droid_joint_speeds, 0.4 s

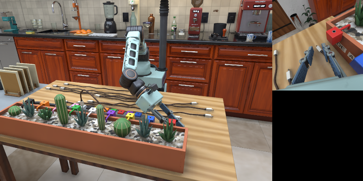R joints -9 53 3 64 64 51 80, 730 329 41, 27 78 -56, 95 -33 0, 33. Torso joints 185. Base. Camera 1403 370 508, -87 -26 -42, -28 96 -2

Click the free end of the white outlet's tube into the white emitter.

[0.01, 0.15, 0.07, -0.09, 0.06, -0.03, -0.12, 0.76, 0.000, 0.000, 0.000, 0.000]
